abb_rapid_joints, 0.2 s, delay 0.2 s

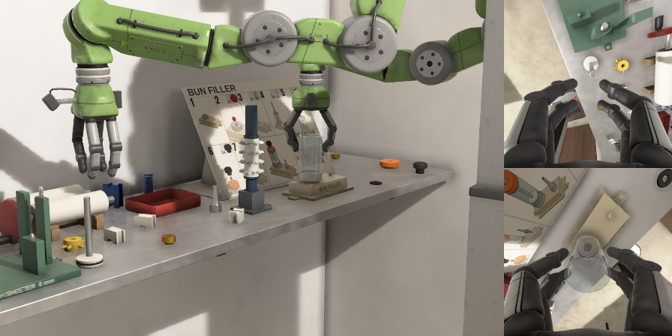R joints -9 -27 80 51 133 131 -72, 462 -138 126, 0 0 -100, -84 -54 0, 56, tips 18 -36 146, 18 36 146, -18 36 146, -18 -36 146. L joints 42 13 68 20 135 127 -109, 466 544 182, 0 0 -100, 93 -38 0, 32, tips 18 24 146, 18 -24 147, -18 -24 147, -18 24 147. Torso joints 836. Base. Camera -594 1458 466, 60 -77 -20, -79 -61 0
T_ROB_R: MoveAbsJ [-8.7,-26.8,79.8,50.8,132.5,130.8,-71.7], vmax, fine, tool0;
T_ROB_R: g_MoveTo 55.7;
T_ROB_R: Set_thumb [18.0,-35.8,145.9];
T_ROB_R: Set_index [18.4,35.9,146.5];
T_ROB_R: Set_middle [-18.4,36.0,146.3];
T_ROB_R: Set_ring [-18.4,-35.5,146.1];
T_ROB_L: MoveAbsJ [42.1,13.4,68.3,19.8,135.4,126.7,-109.1], vmax, fine, tool0;
T_ROB_L: g_MoveTo 31.5;
T_ROB_L: Set_thumb [18.4,23.8,146.4];
T_ROB_L: Set_index [18.4,-23.7,146.7];
T_ROB_L: Set_middle [-18.4,-23.7,146.7];
T_ROB_L: Set_ring [-18.4,23.7,146.7];
Set_torso [836.3];
Set_base [0.0,0.0,0.0];

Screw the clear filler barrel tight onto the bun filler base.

T_ROB_R: MoveAbsJ [-8.7,-29.2,85.7,45.6,134.6,127.7,-119.1], vmax, fine, tool0;
T_ROB_R: Set_thumb [18.0,-35.6,145.9];
T_ROB_R: Set_index [18.4,36.4,146.5];
T_ROB_R: Set_middle [-18.4,35.7,146.3];
T_ROB_R: Set_ring [-18.4,-35.8,146.1];
T_ROB_L: MoveAbsJ [42.1,13.5,68.8,19.5,135.0,127.3,-109.5], vmax, fine, tool0;
T_ROB_L: g_MoveTo 31.6;
T_ROB_L: Set_thumb [18.4,23.9,146.4];
T_ROB_L: Set_index [18.4,-23.6,146.4];
T_ROB_L: Set_middle [-18.4,-23.6,146.4];
T_ROB_L: Set_ring [-18.4,23.6,146.4];
Set_torso [832.3];
